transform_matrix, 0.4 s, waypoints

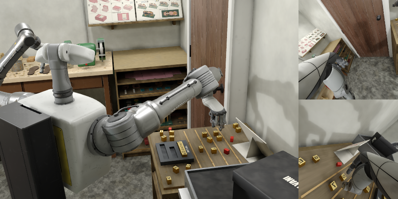R 721 -221 81, -1 1 -100, -29 -96 -1, 15, tips 15 29 134, 17 73 135, 7 47 80, -11 43 71. L 381 558 338, 0 0 -100, -100 0 0, 104, tips 9 10 133, 25 -112 135, 6 -113 135, -11 -113 131. Camera -527 -882 823, 70 60 -39, 64 -77 -5
right matrix: 0.956 -0.293 -0.011 0.721 -0.293 -0.956 0.012 -0.221 -0.014 -0.008 -1.000 0.081; gripper: 0.015; thumb: 0.015 0.029 0.134; index: 0.017 0.073 0.135; middle: 0.007 0.047 0.080; ring: -0.011 0.043 0.071
left matrix: 0.000 -1.000 -0.002 0.381 -1.000 0.000 -0.001 0.558 0.001 0.002 -1.000 0.338; gripper: 0.104; thumb: 0.009 0.010 0.133; index: 0.025 -0.112 0.135; middle: 0.006 -0.113 0.135; ring: -0.011 -0.113 0.131

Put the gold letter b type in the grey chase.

right matrix: 0.926 0.377 0.000 0.781 0.377 -0.926 0.003 -0.252 0.001 -0.003 -1.000 0.081; gripper: 0.014; thumb: 0.015 0.030 0.133; index: 0.016 0.071 0.135
left matrix: 0.001 -1.000 -0.002 0.380 -1.000 -0.001 -0.002 0.558 0.002 0.002 -1.000 0.338
